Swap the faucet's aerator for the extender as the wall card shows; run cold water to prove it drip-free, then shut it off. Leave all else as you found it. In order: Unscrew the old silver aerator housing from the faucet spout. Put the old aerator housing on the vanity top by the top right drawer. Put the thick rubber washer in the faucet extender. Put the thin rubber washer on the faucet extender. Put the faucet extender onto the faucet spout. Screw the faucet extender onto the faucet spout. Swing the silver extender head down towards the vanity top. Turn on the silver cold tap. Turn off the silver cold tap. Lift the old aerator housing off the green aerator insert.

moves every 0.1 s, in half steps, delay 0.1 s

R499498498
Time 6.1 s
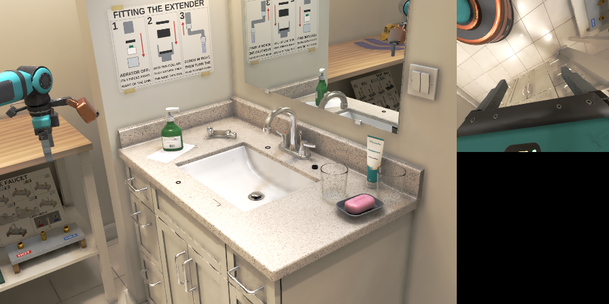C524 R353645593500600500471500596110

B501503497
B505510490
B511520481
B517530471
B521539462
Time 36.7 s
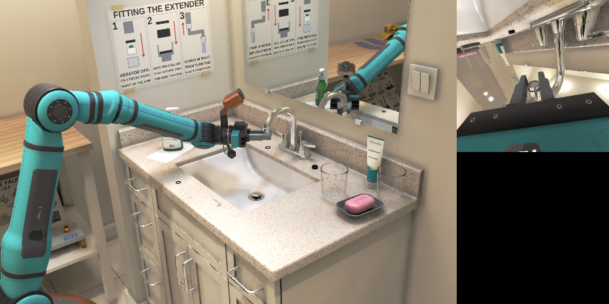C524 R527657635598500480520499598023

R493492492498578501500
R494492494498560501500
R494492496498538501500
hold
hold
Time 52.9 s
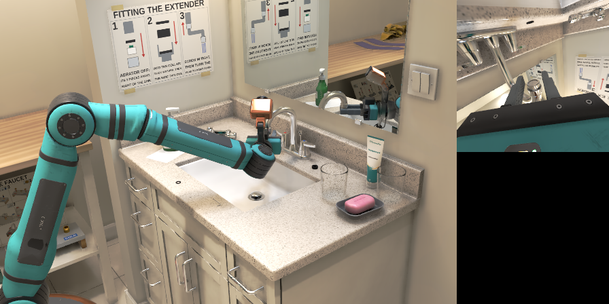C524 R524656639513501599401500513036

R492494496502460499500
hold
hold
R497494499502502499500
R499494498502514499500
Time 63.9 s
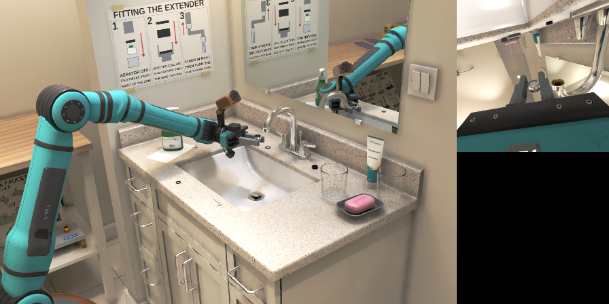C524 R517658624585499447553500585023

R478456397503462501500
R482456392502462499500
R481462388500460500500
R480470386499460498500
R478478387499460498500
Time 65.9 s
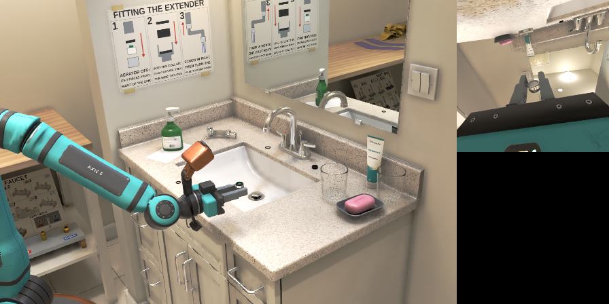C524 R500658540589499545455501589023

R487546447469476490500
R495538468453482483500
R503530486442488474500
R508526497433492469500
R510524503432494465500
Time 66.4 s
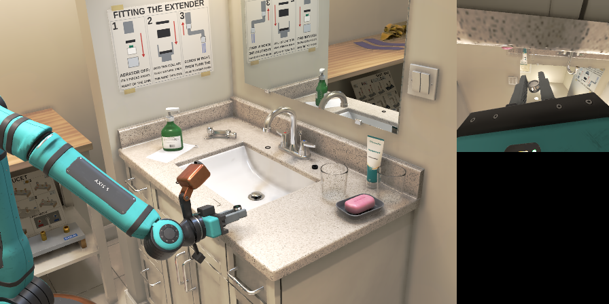C524 R499669530582507557444536575023

R510524503432494465500
R509522501436494466500
R507518502439492467500
R505512502443492467500
R503508501447492470500
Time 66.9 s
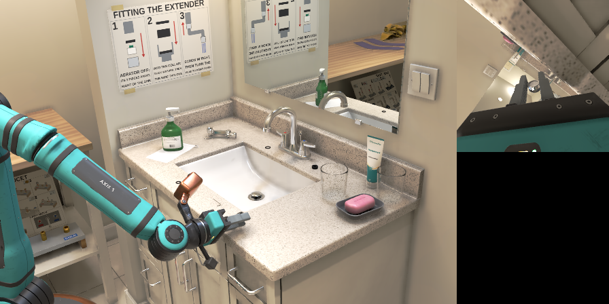C524 R501674530582514556459582540023

R500506500450490474500
R498504501451490475500
R500502500454490474500
R500500500456492473500
R500498500461492474500
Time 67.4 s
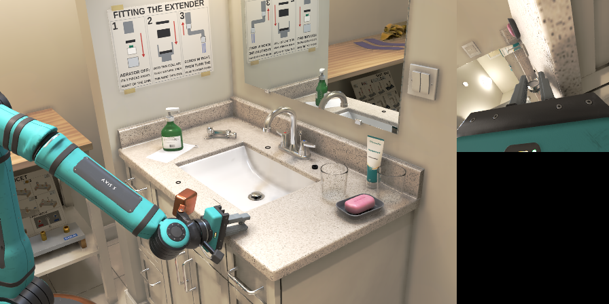C524 R502676530581518555478598500023

R498496501461492476500
R498496501464492477500
R498496501469492479500
R498498501477494483500
R498498501483496489500
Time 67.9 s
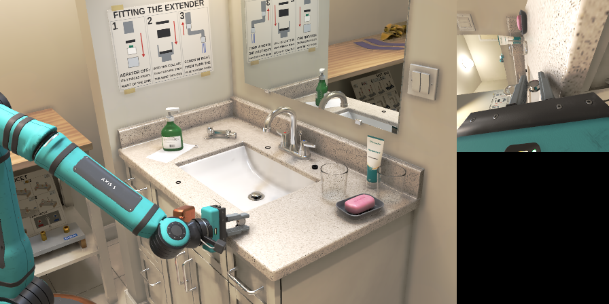C524 R502676530581519555498595470023

hold
hold
R498496501499500498500
hold
hold
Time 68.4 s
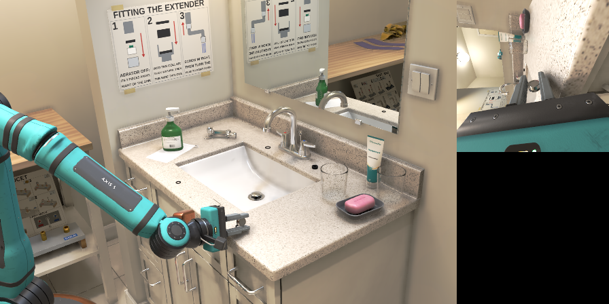C524 R502676531581519555502594465023

hold
R502498495494498494500
R507498489487496488500
R514496480476494475500
R518494472468494465500
R520494467458492456500
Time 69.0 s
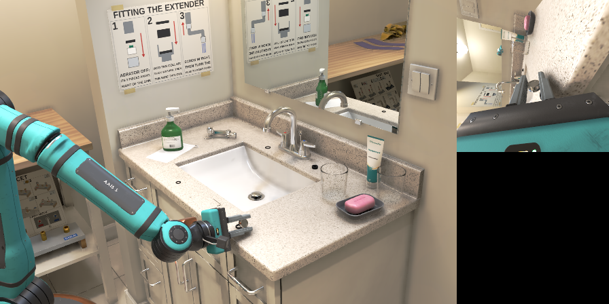C524 R504676528582516556513588455023

R520496467452494449500
R518498472449494446500
R513500478447496447500
R507500485445496450500
R504500492446498451500
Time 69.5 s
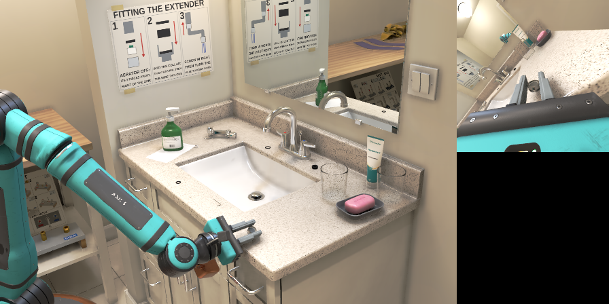C524 R508676521583505556546551427023

R501498497448498455500
R500500500454500461500
R498498501464500472500
R496498501477500483500
R496496501488500491500
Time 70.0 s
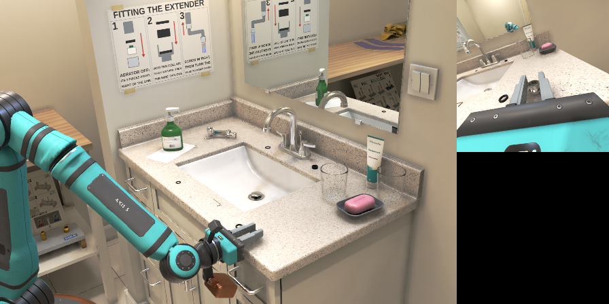C524 R509676520583500556556505417023

hold
R499498503
hold
hold
hold
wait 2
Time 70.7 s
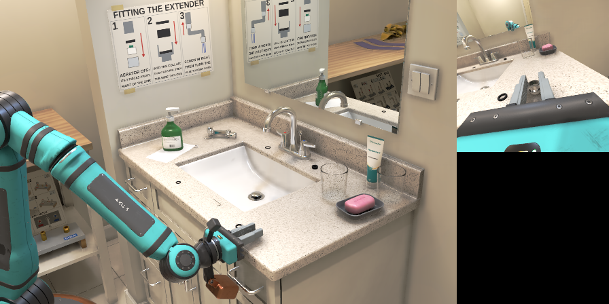C524 R509676521583500556556501417023

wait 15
R501494497
R505490492
R518490474
R529492457
R539498443499500498500
R538504441
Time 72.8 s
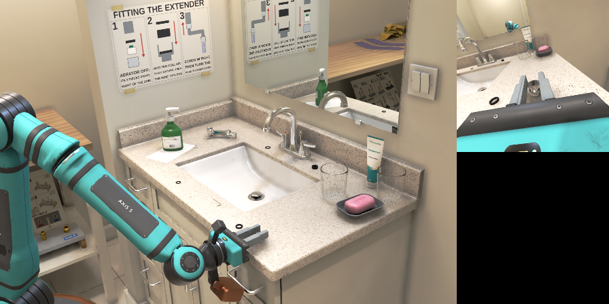C524 R513675515583500556556501417023

R532510452
R520516467
R509516484
R502514495
R498506501
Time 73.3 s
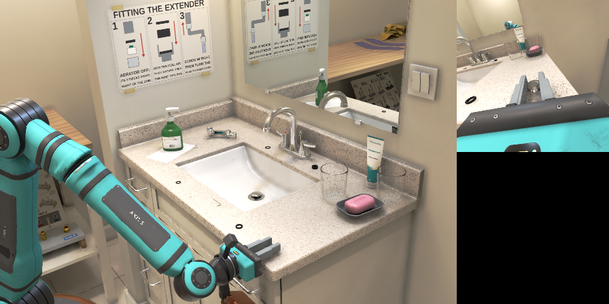C524 R519678506583499556556500417023

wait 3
R498506501
R498506501499500503510
R498504501
R499494503499500503505
R495478504501500502500
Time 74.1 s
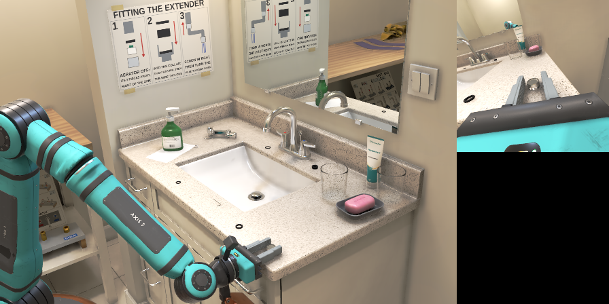C524 R519679506583499556556501417033

R493466505508502510500
R489460506519504518500
R483458511530504530500
R478460515540506541500
R475464518547508547500
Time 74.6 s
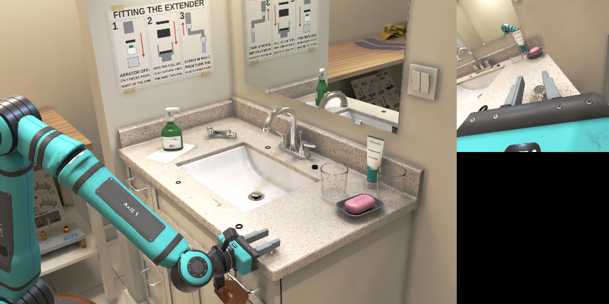C524 R517673507584503555554516417037

R473466518549510548500
R473470518549510548500
R474470516549508548500
R474470516549508546500
R474470516546508545500
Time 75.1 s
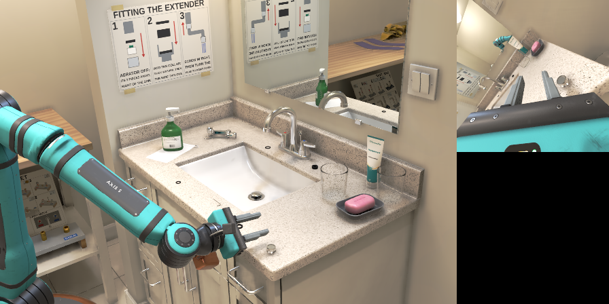C524 R511665511584514552532565431037

R476468517545508543500
R483462517543508537500
R502448516540512528500
R525428516536516512500
R551404518533520497500
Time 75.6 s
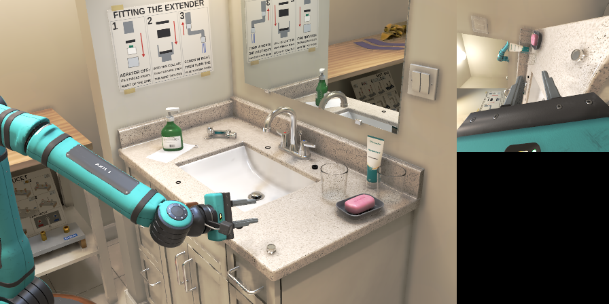C524 R507657515582522553502591459037

R569384515530524483500
R578370514530526476500
R578364514532530476500
R572362516537530478500
R568362522542530481500
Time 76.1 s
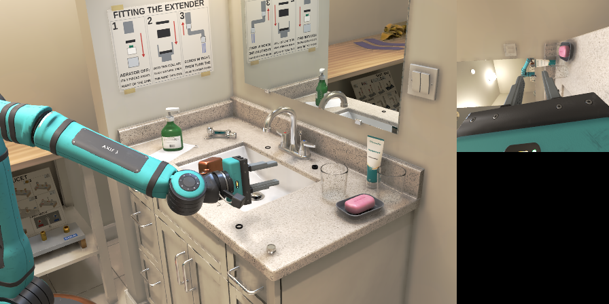C524 R523631518592501539506599484037

R563366526548530485500
R559374534552528490500
R552388545554522497500
R548404555557518505500
R552432560552512515500
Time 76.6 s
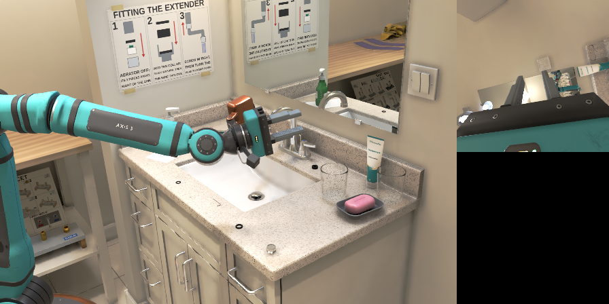C524 R539601525598482513515597520037

R564466560543508529500
R579508548528502543496
R587540534515500554500
R585564529513500559500
R578574538520500561500
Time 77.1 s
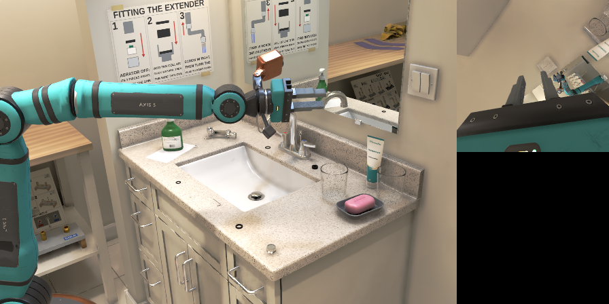C524 R555596537600507503493587549033

R565576557534504558500
R555578576548510555500
R546580592555520552500
R539584601559526551500
R530584606557532552500
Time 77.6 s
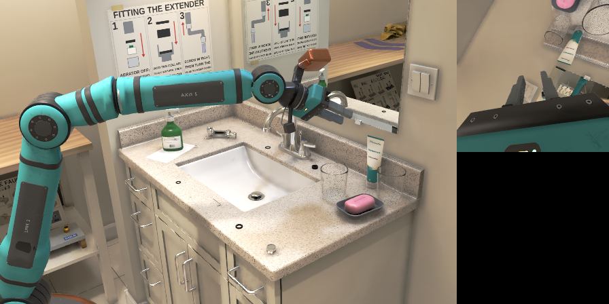C524 R572615551586550507461556573033

R520584608555538552500
R511582611549542552500
R502582610545546554500
R495580608539552554500
R486580607532556554500
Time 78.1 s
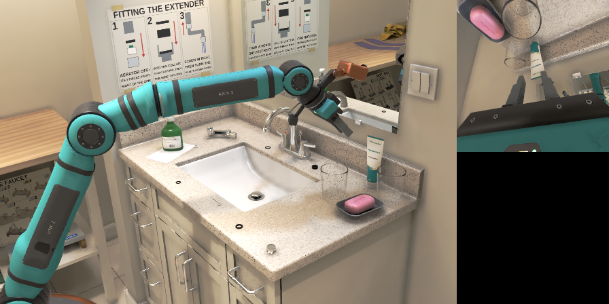C524 R577635577561578512477504597033

R475576607526560554500
R465574604522562554500
R458570602515564552500
R453568600506566551500
R452564590500562547500
